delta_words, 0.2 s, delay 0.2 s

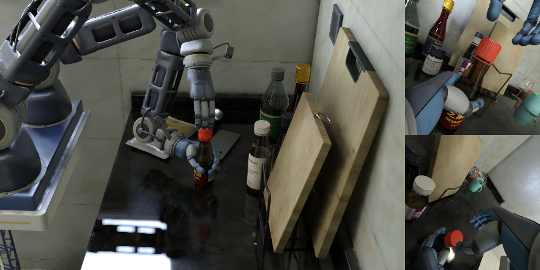R 13 598 1019, 0 100 0, 15 0 -99, 47, tips 13 9 104, 18 69 106, 3 69 105, -10 70 102. L 18 732 999, 26 18 -95, -96 2 -26, 13, tips 13 -26 103, 18 -56 104, 3 -46 103, -10 -53 100. Camera 807, 0 54 84, 100 -1 0

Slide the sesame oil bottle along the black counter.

R down 5 away 4 tipnear 1t500500500i500500500m500500500r500500500 L right 0 tipaway 0 close 13t502474490i499509498m501507497r501505498
